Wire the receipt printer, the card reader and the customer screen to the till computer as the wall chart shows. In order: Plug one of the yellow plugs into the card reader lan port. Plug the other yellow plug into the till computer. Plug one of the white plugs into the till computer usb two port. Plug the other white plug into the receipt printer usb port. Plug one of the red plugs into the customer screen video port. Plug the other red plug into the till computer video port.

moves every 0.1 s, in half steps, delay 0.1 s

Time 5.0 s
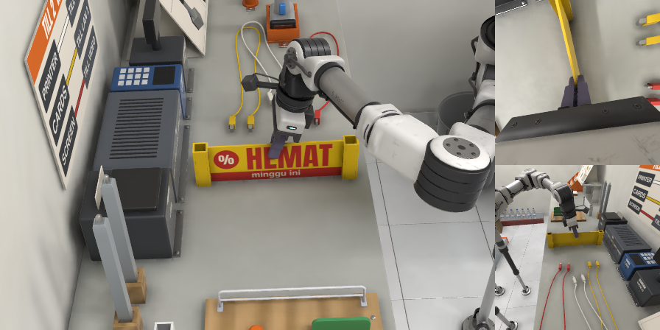C543 R498746520470595499497500600003e563688443

R502490491500488500500
R502494489500484500500
R502498486500484500500
R502500486500484500500
R502500489500484500500
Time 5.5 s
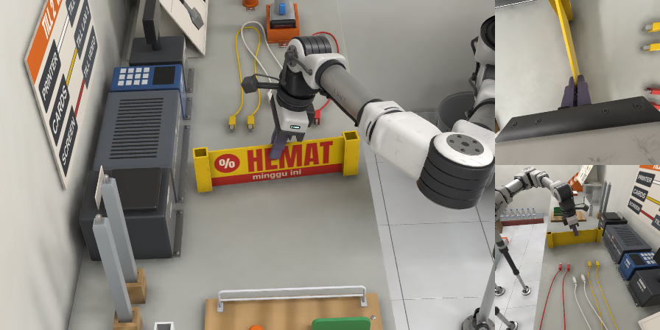C543 R499745518471596496486500599003e564686443

R504500490500486500500
R502506491500490500500
R501512496
R501508499500498500500
R500502500
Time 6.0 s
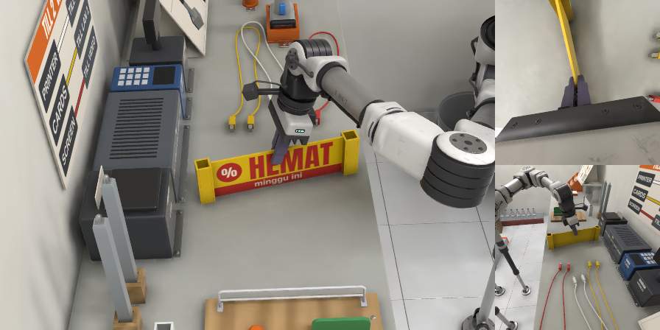C543 R499746515471595493476500597003e564686443

hold
hold
R500504500500500500519
hold
hold
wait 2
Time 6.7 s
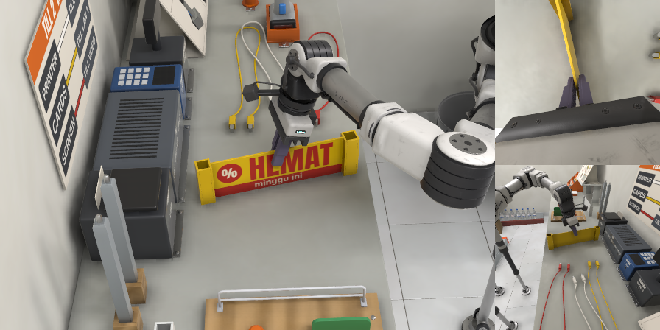C543 R499746515471595493476500597015e564686443

hold
R500488500
R500468500
R500444500
R499422501500498500500
